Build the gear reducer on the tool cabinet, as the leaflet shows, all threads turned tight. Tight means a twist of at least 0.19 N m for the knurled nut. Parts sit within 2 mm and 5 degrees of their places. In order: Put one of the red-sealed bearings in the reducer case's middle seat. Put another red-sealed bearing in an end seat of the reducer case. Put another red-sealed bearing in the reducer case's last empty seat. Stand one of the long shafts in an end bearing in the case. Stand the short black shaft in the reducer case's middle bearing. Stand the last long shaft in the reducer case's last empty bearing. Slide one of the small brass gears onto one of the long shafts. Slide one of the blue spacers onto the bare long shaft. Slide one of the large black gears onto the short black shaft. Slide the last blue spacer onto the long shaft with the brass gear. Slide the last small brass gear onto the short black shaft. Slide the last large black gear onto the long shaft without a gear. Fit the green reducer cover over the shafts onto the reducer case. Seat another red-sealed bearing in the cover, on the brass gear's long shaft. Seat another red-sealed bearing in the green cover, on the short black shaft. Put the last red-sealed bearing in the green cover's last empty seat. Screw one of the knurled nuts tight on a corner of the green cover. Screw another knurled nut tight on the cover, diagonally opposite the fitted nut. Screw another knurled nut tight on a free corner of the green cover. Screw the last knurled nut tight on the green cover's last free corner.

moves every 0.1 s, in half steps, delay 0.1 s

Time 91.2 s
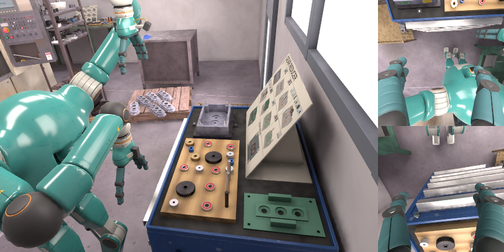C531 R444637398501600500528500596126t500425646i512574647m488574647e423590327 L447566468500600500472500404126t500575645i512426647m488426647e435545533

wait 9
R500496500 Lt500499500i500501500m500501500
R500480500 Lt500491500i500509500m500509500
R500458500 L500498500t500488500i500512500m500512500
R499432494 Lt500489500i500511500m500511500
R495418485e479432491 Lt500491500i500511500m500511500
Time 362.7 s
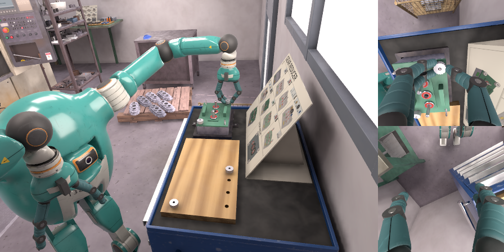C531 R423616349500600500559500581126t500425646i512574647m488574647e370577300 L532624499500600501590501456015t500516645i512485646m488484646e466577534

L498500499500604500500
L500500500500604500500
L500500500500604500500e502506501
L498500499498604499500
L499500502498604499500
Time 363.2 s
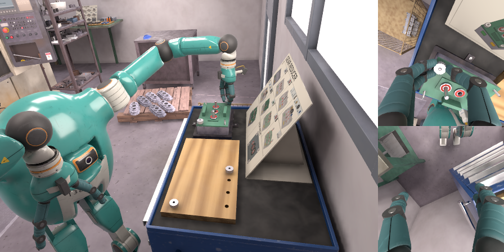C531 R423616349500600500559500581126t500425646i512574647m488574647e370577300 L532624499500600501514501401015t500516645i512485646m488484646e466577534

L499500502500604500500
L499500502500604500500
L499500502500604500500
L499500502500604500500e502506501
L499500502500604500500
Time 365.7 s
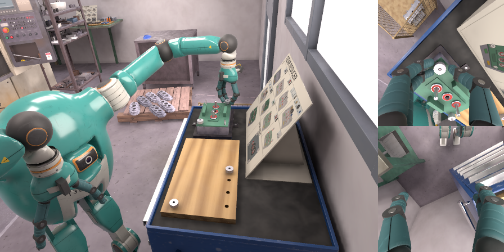C531 R423616349500600500559500581126t500425646i512574647m488574647e369577300 L532624499500600501565500424026t500523645i512479646m488479647e466576534

L501500503500390500500
L499500502500390500500
L499500502500390500500
L499500502500390500500
L499500502500390500500e503504499
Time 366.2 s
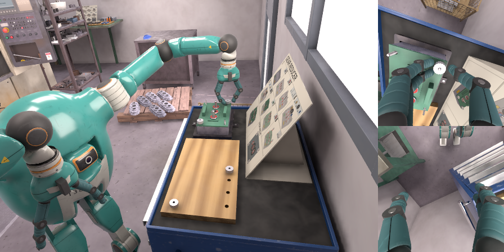C531 R423616349500600500559500581126t500425646i512574647m488574647e369577300 L532624500500600501599500517027t500523645i512479646m488479647e466576534

L499500502500390500500
L499500502500390500500
L499500502500390500500
L497500501500390500500
L498500499500390500500e499504502
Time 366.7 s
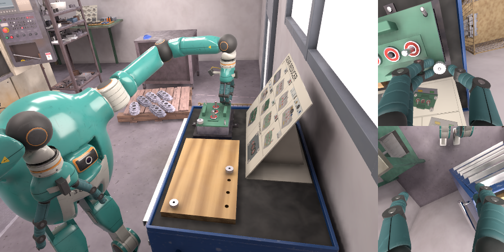C531 R423616349500600500559500581126t500425646i512574647m488574647e369577300 L532625500500600501537499593027t500523645i512479646m488479647e466576534

L498500499500390500500
L500500500500392500500t500496500i500504500m500504500
L497500501500410500500t500495500m500505500
L498500499498434499500t500495500i500504500m500505500
L500500500498462499500t500495500i500504500m500505500
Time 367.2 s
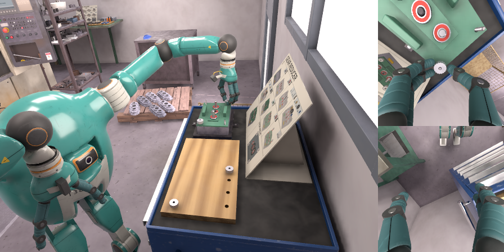C531 R423616349500600500559500581126t500425646i512574647m488574647e370577300 L531624500500600501444499583021t500520645i512481646m488481647e465576534

Lt500499500i500505500m500502500
L500500500t500497499i500502500m500503499
Lt500490496i500506498m500507497
L500500500500504500500t500484493i500510496m500512495
L500500500500526500500t500483492i500512495m500513495
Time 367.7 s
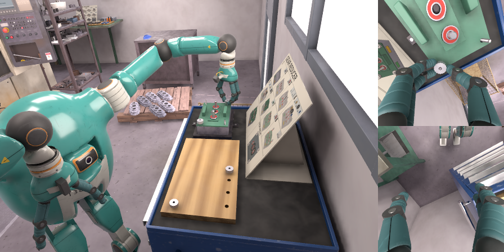C531 R423616349500600500559500581126t500425646i512574647m488574647e370577300 L531624500500600500431500573017t500518646i512483647m488484647e465576534

L500500500500552500500t500483493i500513495m500513495
L502500501500578500500
L502498501500598500500e506506499
L503498499500608500500
L503500499500610500500
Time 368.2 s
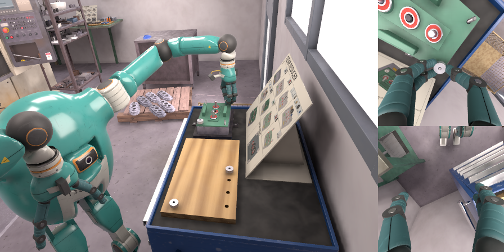C531 R423616349500600500559500581126t500425646i512574647m488574647e369577300 L532625500500600500480500598014t500516645i512484646m488485646e465576534

L501500498501610498500
L501498498501612498500
L501498498500612500500
L500500500502610501500e503506499
L500500500500610500500
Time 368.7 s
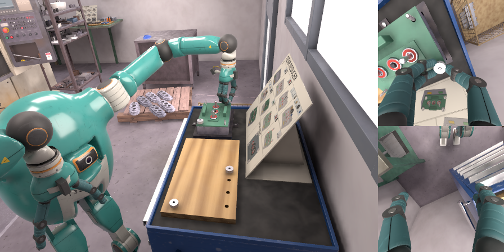C531 R423616349500600500559500581126t500425646i512574647m488574647e369577300 L532625500500600500574500568014t500516645i512484646m488485646e466576534

L500498500500610500500
L500498500500610500500
L500500500501610498500
L500500500501610498500
L500498500500610500500e502506501
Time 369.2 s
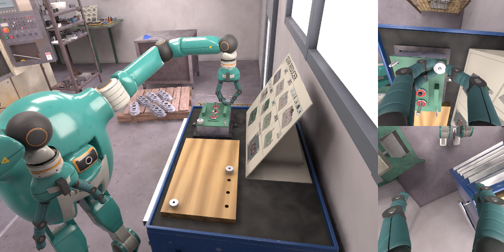C531 R423616349500600500559500581126t500425646i512574647m488574647e370577300 L532625499500600501596500472014t500516645i512484646m488485646e466576534

L500498500500610500500
L500500500498610499500
L500500500498612499500
L502498501500612500500
L502498501501610498500
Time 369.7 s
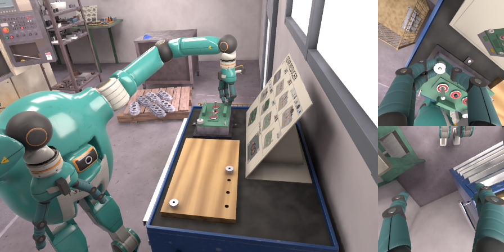C531 R423616349500600500559500581126t500425646i512574647m488574647e369577300 L532625499500600500526500403014t500516645i512484646m488485646e466577534

L502498501501610498500
L502498501498610499500e499506502
L502500501500610500500
L502498501500610500500
L502498501500610500500
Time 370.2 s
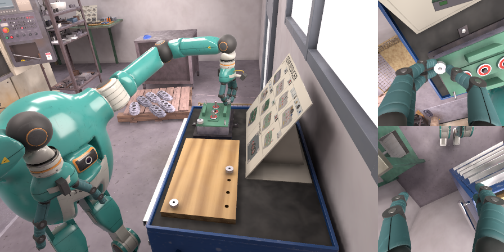C531 R423616349500600500559500581126t500425646i512574647m488574647e370577300 L531625499500600501431500428014t500516645i512484646m488485646e466577534

L502498501498610499500
L502498501498608499500t500487495i500510496m500509497e498506503
L502498501500590500500t500496499i500503499m500503499
L503498499500564500500t500501500i500499500m500499500
L501500498500512500500t500502500i500498500m500498500
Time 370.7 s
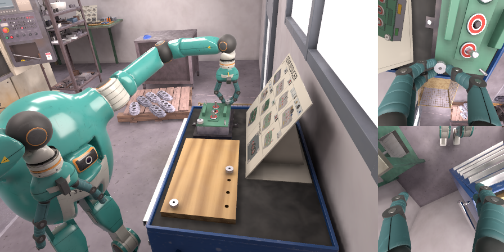C531 R423616349501600500559500581126t500425646i512574647m488574647e369577300 L531625500500600501401500516015t500517646i512484646m488485646e466578534

L499500497500462500500t500503499i500497500m500496500
L499500497500424500500t500503499i500496500m500496500
L501500498500400500500
L500500500500392500500m500498500e503504499
L500500500500390500500m500498500
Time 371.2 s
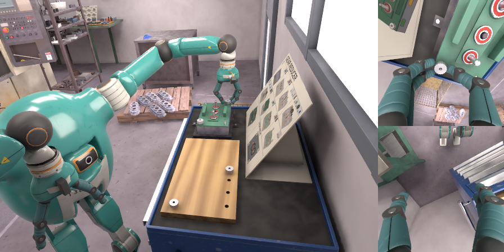C531 R423616349500600500559500581126t500425646i512574647m488574647e369577300 L531625499500600501403500477024t500521645i512480647m488481647e466577534

L501500498500390500500
L501500498500390500500
L501500498500390500500
L503500499500390500500
L502500501500390500500e503504499
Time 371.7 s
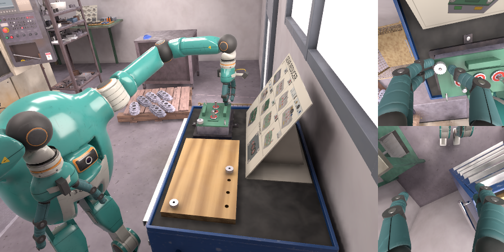C531 R423616349500600500559500581126t500425646i512574647m488574647e370577300 L532625499500600501469500405026t500522645i512479647m488479647e466577534

L502500501500390500500t500501501
L502500501500390500500
L502500501500390500500
L502500501500390500500
L502500501500390500500
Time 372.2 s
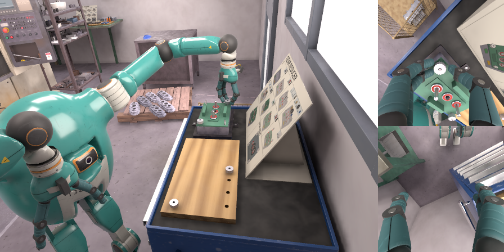C531 R423616349500600500559500581126t500425646i512574647m488574647e370577300 L532625499500600500565500424027t500523646i512479647m488479647e466577534

L502500501500390500500e502504501
L499500502500390500500
L499498502500390500500
L499502502499388502500
L499500502500390500500
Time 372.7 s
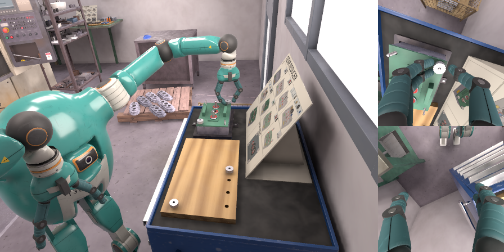C531 R423616349500600500559500581126t500425646i512574647m488574647e369577300 L532624500500600501599500516027t500523646i512479647m488479647e466577534

L499500502500390500500
L499500502500390500500e499506502
L499500502500390500500
L499498502500390500500
L497498501499390502500
